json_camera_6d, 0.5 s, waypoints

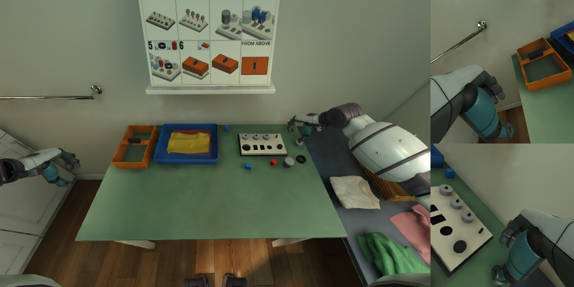R 426 -49 814, 3 61 79, -35 -74 58, 52, tips 21 22 153, 30 94 155, 6 94 155. L -549 115 584, 1 62 78, 26 76 -60, 56, tips 22 -19 154, 30 -96 155, 6 -96 155. Base. Head 0 52. Camera 692, 0 -61 -79
{"right": {"position": [0.426, -0.049, 0.814], "rotation": [-0.938, 0.290, -0.190, -0.345, -0.736, 0.582], "gripper": 0.052, "thumb": [0.021, 0.022, 0.153], "index": [0.030, 0.094, 0.155], "middle": [0.006, 0.094, 0.155]}, "left": {"position": [-0.549, 0.115, 0.584], "rotation": [0.966, -0.207, 0.157, 0.259, 0.755, -0.602], "gripper": 0.056, "thumb": [0.022, -0.019, 0.154], "index": [0.030, -0.096, 0.155], "middle": [0.006, -0.096, 0.155]}, "base": [0.000, 0.000, 0.000], "head": [-0.002, 0.909]}

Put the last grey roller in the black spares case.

{"right": {"position": [0.462, -0.025, 0.831], "rotation": [-0.938, 0.277, -0.209, -0.347, -0.734, 0.584], "gripper": 0.052, "thumb": [0.021, 0.022, 0.153], "index": [0.030, 0.094, 0.155], "middle": [0.006, 0.094, 0.155]}, "left": {"position": [-0.549, 0.115, 0.584], "rotation": [0.966, -0.206, 0.158, 0.259, 0.755, -0.603], "gripper": 0.056, "thumb": [0.022, -0.019, 0.154], "index": [0.030, -0.096, 0.155], "middle": [0.006, -0.095, 0.154]}, "base": [0.000, 0.000, 0.000], "head": [-0.001, 0.908]}
